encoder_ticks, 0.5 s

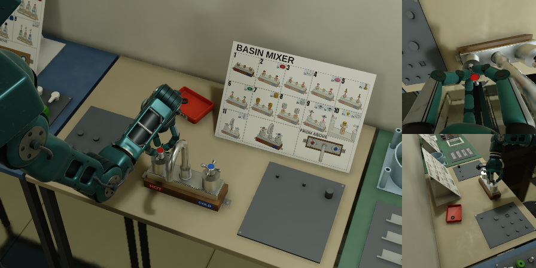R joints 0 24 78 34 -80 122, 551 63 142, 0 0 -100, -51 -86 0, 15, tips 0 -6 146, 17 10 153, -20 11 153. Torso joints 838. Base. Camera -328 -642 1383, 58 37 -73, 54 -84 0
2046,2319,2935,2434,1137,3432,15,0,-6,146,17,10,153,-20,11,153,838,0,0,2048

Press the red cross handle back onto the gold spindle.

2045,2321,2983,2428,1093,3462,38,0,-25,151,25,14,152,-26,15,153,838,0,0,2048
